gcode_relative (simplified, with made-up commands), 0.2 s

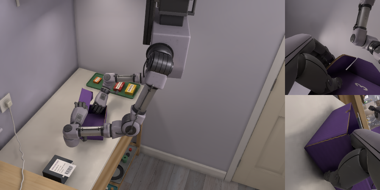R 388 -93 18, 46 15 -87, -10 99 12, 4, tips 15 33 124, 21 52 124, 5 52 124, -11 53 121, -30 55 109. L 445 87 202, 32 -88 -34, 47 46 -75, 21, tips 16 -31 124, 22 -69 127, 5 -66 125, -12 -66 121, -32 -66 109. Base. Camera 112 1337 1380, -1 -77 -64, -100 -5 7

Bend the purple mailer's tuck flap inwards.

T1 G91 G1 X-0.7 Y1.3 Z15.0 A0.7 B-0.2 C0.0 S0.0
T2 G91 G1 X0.2 Y-0.6 Z2.7 A-0.6 B-0.3 C0.0 S20.1
T2 M100 (thumb) 0.0 1.4 0.4
T2 M100 (index) 0.6 1.9 -0.2
T2 M100 (middle) 0.0 1.1 -0.3
